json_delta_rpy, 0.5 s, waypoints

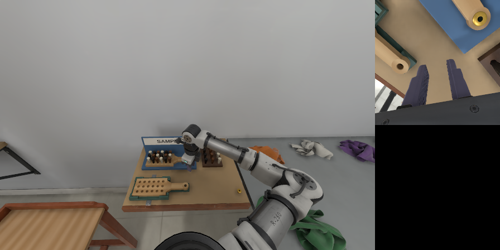R 649 2 87, 0 0 -100, 91 -42 0, 28. Base. Camera 257 4 653, 80 3 -60, 4 -100 0

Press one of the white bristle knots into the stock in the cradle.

{"arm": {"position": {"x": 75.1, "y": -161.5, "z": -2.1}, "rotation": {"roll": -0.2, "pitch": 0.0, "yaw": -30.8}}}
